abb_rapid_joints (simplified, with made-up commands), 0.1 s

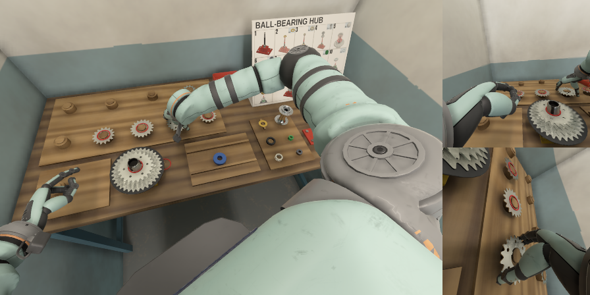R joints 67 53 -84 101 52 -71 74, 525 -199 34, 7 -33 -94, 93 37 -6, 79, tips 14 7 107, 19 98 100, 3 98 105. L joints 0 25 -13 137 50 -70 66, 389 110 137, 17 -69 -71, -98 -5 -18, 0, tips 27 -66 80, 24 -92 102, 4 -34 54. Torso joints 282. Base. Camera 94 -43 578, 41 -34 -84, -58 -81 5
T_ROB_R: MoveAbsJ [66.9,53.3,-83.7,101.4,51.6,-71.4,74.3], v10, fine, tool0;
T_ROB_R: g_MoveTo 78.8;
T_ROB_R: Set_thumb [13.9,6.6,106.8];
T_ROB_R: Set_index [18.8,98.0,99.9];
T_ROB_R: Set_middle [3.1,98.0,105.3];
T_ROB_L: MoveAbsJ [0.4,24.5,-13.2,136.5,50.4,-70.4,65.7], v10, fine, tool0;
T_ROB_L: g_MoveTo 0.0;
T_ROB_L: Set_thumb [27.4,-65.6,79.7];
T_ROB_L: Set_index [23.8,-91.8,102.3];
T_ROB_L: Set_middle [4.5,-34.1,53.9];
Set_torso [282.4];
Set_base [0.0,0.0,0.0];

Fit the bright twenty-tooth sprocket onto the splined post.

T_ROB_R: MoveAbsJ [67.3,53.7,-83.4,102.0,52.4,-72.0,74.3], v30, fine, tool0;
T_ROB_R: g_MoveTo 63.8;
T_ROB_R: Set_thumb [13.1,14.4,107.0];
T_ROB_R: Set_index [18.6,94.8,101.4];
T_ROB_R: Set_middle [3.3,94.0,106.8];
T_ROB_L: Set_thumb [27.4,-65.7,79.7];
T_ROB_L: Set_index [24.2,-91.3,102.5];
T_ROB_L: Set_middle [4.4,-34.1,53.8];
Set_base [-0.1,0.0,0.0];
